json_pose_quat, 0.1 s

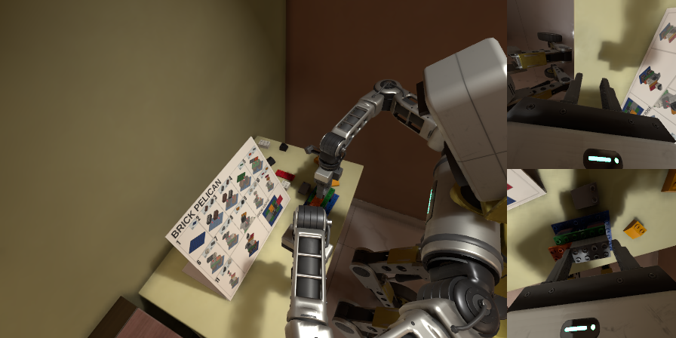R 380 -127 75, 0 0 -100, -10 -99 0, 71. L 330 200 155, 0 0 -100, 99 -10 0, 33. Base. Camera 253 495 851, 38 -56 -73, -87 -49 -8
{"right": {"position": [0.380, -0.127, 0.075], "rotation": [0.001, -0.999, 0.051, 0.000], "gripper": 0.071}, "left": {"position": [0.330, 0.200, 0.155], "rotation": [0.001, -0.742, -0.670, 0.001], "gripper": 0.033}, "base": [0.000, 0.000, 0.000]}

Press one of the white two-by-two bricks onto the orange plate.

{"right": {"position": [0.381, -0.127, 0.086], "rotation": [0.002, -0.999, 0.049, 0.000], "gripper": 0.077}}
